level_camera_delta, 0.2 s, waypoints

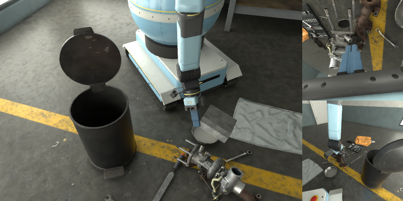R 154 769 607, 16 84 -53, 40 43 81, 1. Camera 1038, -4 72 70, 100 5 0

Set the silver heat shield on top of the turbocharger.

R479491452497509487499
